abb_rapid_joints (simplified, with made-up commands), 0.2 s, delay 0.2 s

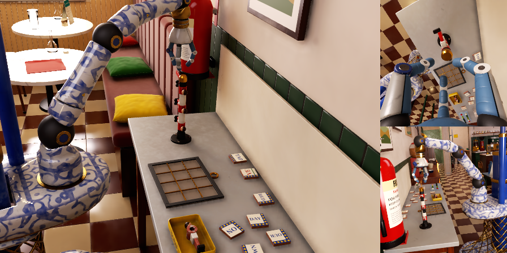R joints -11 31 5 49 -1 97 83, 573 129 338, 5 4 -100, 38 -92 -2, 42, tips 0 -29 147, 25 15 146, -25 14 146. Torso joints 422. Base. Camera -140 -1165 841, 45 76 -46, 87 -49 4
MoveAbsJ [-11.0,30.6,4.9,48.7,-1.2,97.3,82.5], v10, fine, tool0;
g_MoveTo 42.4;
Set_thumb [0.0,-29.4,146.7];
Set_index [25.0,14.6,146.1];
Set_middle [-25.3,14.4,146.2];
Set_torso [422.3];
Set_base [0.0,0.0,0.0];

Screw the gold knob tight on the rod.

MoveAbsJ [-11.3,35.1,5.4,49.3,-2.7,95.3,76.9], v150, fine, tool0;
g_MoveTo 43.5;
Set_thumb [0.0,-29.8,146.3];
Set_index [25.8,15.1,146.1];
Set_middle [-26.0,14.6,146.4];
Set_base [-0.1,0.1,0.0];
